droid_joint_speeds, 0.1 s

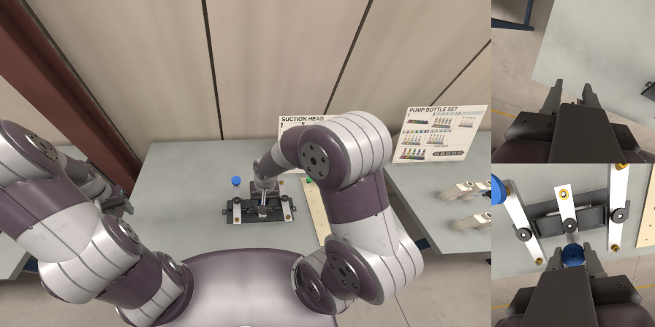R joints -23 3 32 117 -2 28 25, 323 -82 160, 0 -2 -100, 0 -100 2, 41. L joints 43 14 13 117 0 35 -26, 297 414 189, -1 0 -100, 30 -96 0, 40. Torso joints 763. Base. Camera 17 -2 784, 63 -3 -78, -5 -100 0

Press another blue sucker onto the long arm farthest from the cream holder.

[-0.78, 0.10, -0.06, -0.14, 0.01, 0.10, 0.77, 0.65, 0.00, 0.00, 0.00, 0.00, 0.00, 0.00, 0.00, 0.57, 0.000, 0.000, 0.000, 0.00]
